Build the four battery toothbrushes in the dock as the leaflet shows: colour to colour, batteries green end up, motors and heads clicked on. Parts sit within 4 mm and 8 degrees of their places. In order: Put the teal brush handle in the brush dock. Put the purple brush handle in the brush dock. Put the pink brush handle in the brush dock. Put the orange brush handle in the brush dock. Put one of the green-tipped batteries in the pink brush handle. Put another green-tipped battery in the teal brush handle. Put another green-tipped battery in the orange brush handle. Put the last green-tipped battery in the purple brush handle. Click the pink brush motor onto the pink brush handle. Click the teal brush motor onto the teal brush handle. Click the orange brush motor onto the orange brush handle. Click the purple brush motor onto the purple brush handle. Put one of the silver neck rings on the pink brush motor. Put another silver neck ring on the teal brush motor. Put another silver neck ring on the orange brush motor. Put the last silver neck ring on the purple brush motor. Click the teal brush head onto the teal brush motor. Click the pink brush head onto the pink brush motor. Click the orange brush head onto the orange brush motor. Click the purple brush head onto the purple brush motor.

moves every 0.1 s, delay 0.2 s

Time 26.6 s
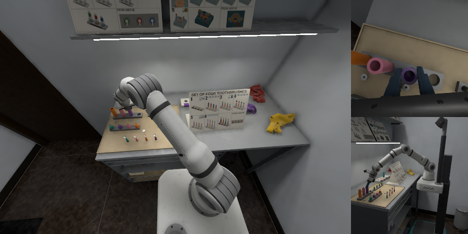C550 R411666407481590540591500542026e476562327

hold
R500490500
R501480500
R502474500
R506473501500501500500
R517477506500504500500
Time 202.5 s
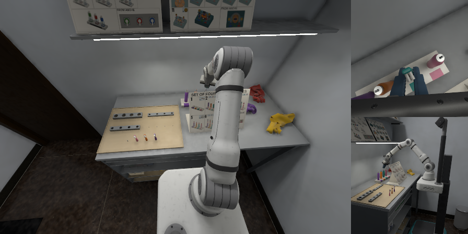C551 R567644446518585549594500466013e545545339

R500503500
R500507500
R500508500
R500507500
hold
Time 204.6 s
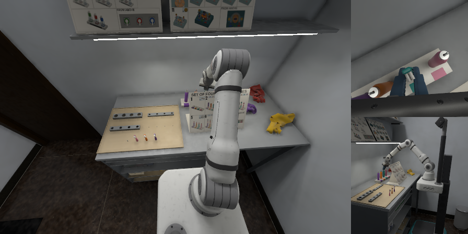C550 R566650446518585549594500466013e545548341

hold
hold
hold
R500501500500500500519
hold
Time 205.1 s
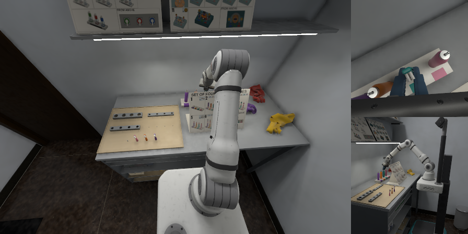C550 R566651446518585549594500466013e545548342

hold
hold
hold
hold
hold
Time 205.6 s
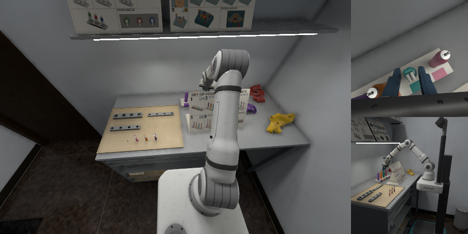C550 R566651446518585549594500466032e545548342

hold
R500488499
R500475499
R500461500
R500453500
R498448499
R493450496
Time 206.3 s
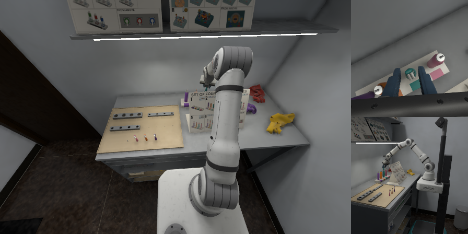C550 R566639446518585550594500466032e545542336

R483464491500501500500
R474480487
R464497482499502500500
R457508478499503500500
R454512476500503500500
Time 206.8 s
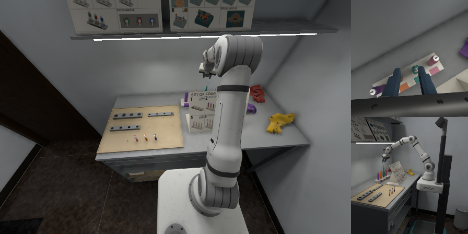C550 R558620442519585549594500465032e539534327

R454512475500502500500
R455512474500502500500
R456512474500502500500
R456513474500502500500
R456513473
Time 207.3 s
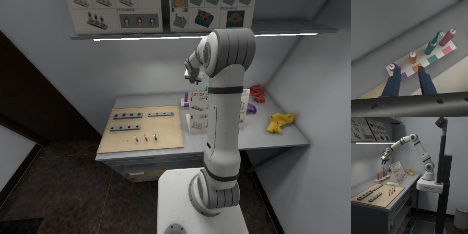C550 R532626428521585548592500461032e528530320

R457512472500501500500
R457512471
R457513470499501501500
R458513470
R459512470500501500500
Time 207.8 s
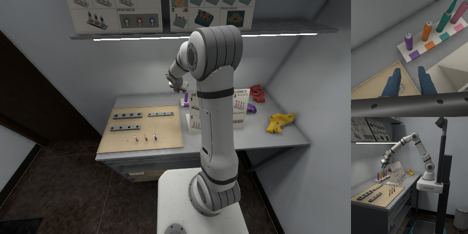C550 R508633413522585548591500459032e518528314

R459512469
R458513469
R459513469
R460513467
R461512466
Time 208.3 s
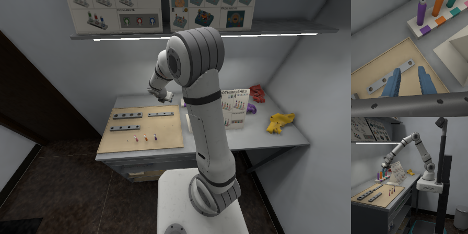C550 R485640397523585548591500457032e507528310

R461512466499499501500
R461513466
R462513466500499500500
R462512465500498500500
R462512464
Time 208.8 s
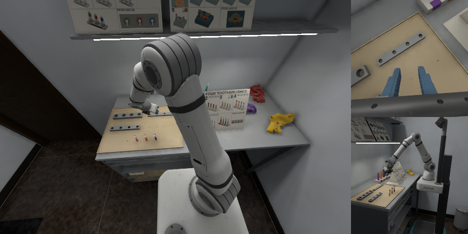C550 R464647379522585548591500458032e495531304

R463512464
R464513464500498500500
R464513464
R469516468
R476520475499499500500
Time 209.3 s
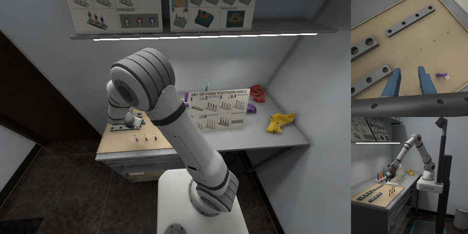C550 R443654359520585549592500461032e482535297

R486522485
R494520493
R498512498
hold
hold
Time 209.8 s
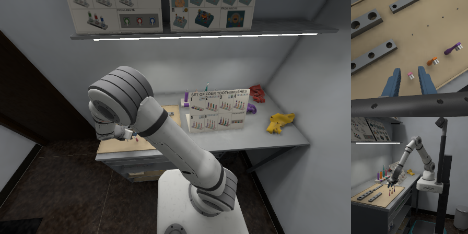C550 R434664350520585548592500462032e473542296

hold
hold
R500510500
R500520500
R500529501
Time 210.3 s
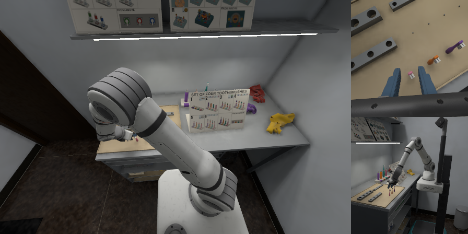C550 R434666350520585548592500462032e472543296

R500533501
R500532500
R500528499
R501520499
R500513500
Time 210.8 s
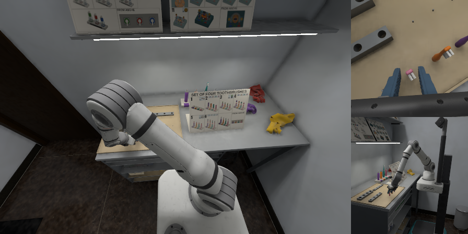C550 R434683350520585548592500462032e464553300

R500506500
hold
hold
R500499500500500500468
R500500500
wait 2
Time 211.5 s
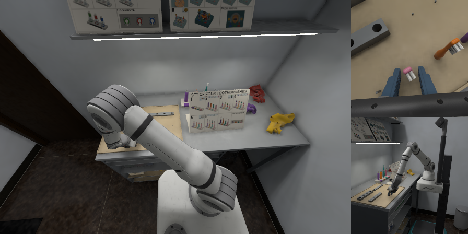C550 R434686350520585548592500462032e463555301

hold
hold
hold
hold
R500490500
R500480500
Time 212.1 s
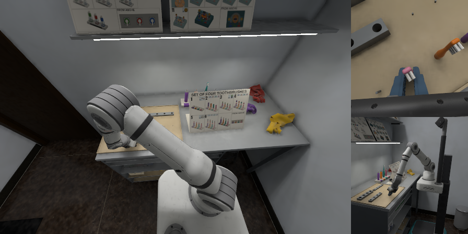C550 R434686350520585548592500462013e463555301

R501472500
R502467502
R506459507
R511454514500501500500
R518458523500502500500
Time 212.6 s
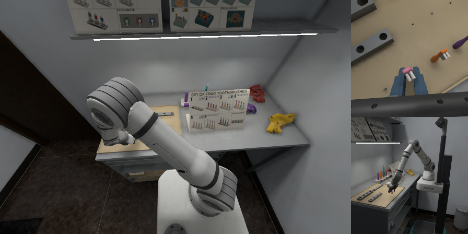C550 R435673350520585548593500462013e471544298

R524466531500502500500
R528476537500502500500
R531483540501502500500
R533487541501502500500
R534488541500502499500
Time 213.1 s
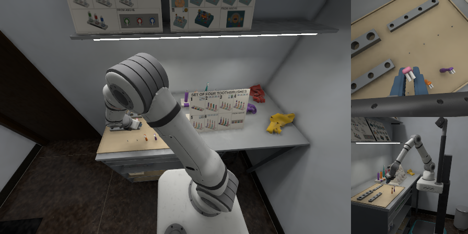C550 R447654366521586547591500459013e486535303

R535487540500502499500
R536487538
R537487537501501500500
R538487537
R539487536500501500500
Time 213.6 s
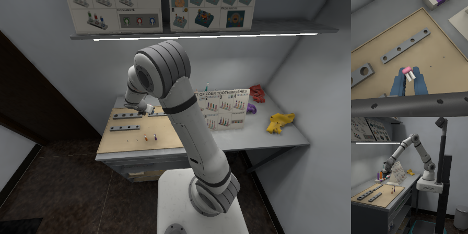C550 R466647387523585547590500457013e498533311

R540486534500501500500
R541486533
R541487532
R542487531
R543486530
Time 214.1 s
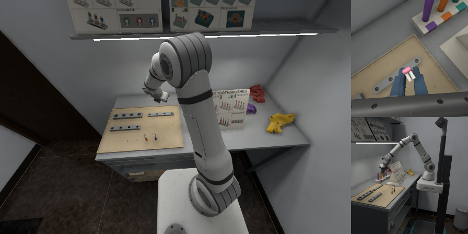C550 R488640406523585547589500455013e510531316

R544486529
R544487527
R545487526
R546486525
R547487523
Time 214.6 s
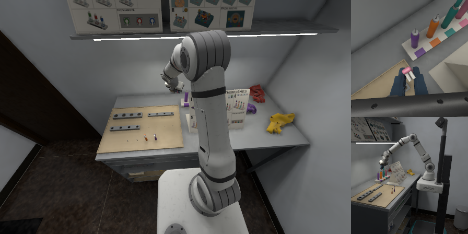C550 R512633422523585547589500455013e521531321

R548487522
R548487520500499500500
R549487519
R550487518
R550487516501499499500
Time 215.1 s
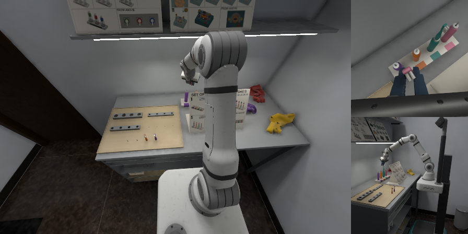C550 R538626434523585547590500456013e532533325

R550487515
R550488514500499500500
R551494513500499500500
R551502512500499500500
R545517510
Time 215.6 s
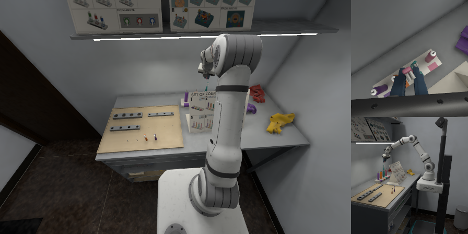C550 R566619442522585547591500458013e544536329

R536532509501499500500
R523543506
R513546503
R506538500
R502526500
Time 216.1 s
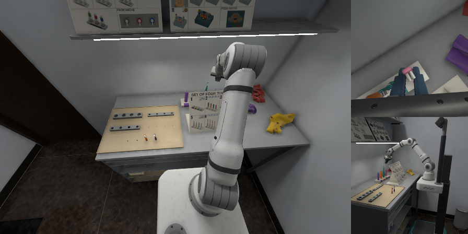C551 R585635447522585548591500459013e553546338

R500512499
hold
R500500500
R500500500
R500501500
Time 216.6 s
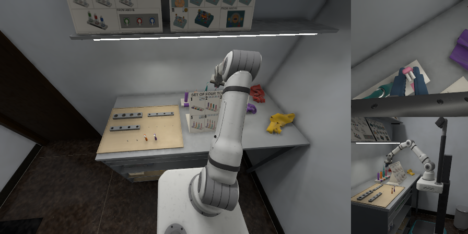C550 R586644447522585548591500459013e554549340

R500503500
R500507500
R500508500
R500507499
hold
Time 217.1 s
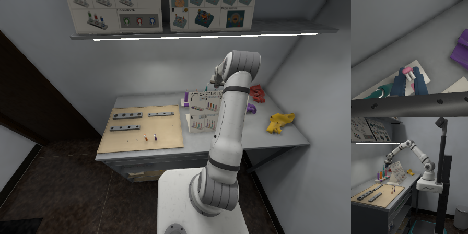C550 R586646447522585548591500459013e554550341

R500501500
hold
hold
R500506499
R500511500
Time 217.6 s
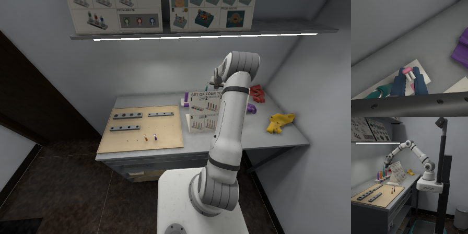C550 R586648447522585548591500459013e554550342

R500515500
R500514500499499500500
R500513499
R501509501499500500500
R500505500
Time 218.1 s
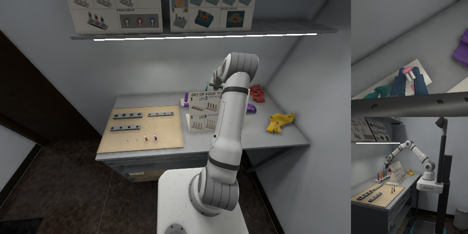C550 R586651447522584549592500460013e555552343

R500502500
R500498500
R500496500
R500495500
hold
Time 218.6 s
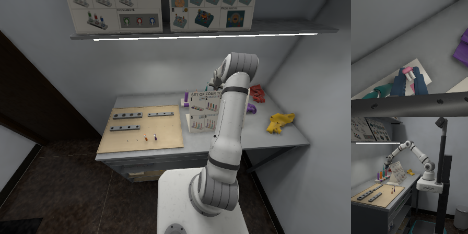C551 R586651447522585548591500459013e554551342

R500502500
R500506500
hold
R500502499
hold
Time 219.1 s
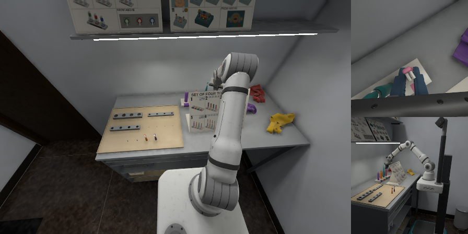C550 R586651447522585548591500459013e554552343

hold
R500502500499500500519
hold
hold
hold
hold
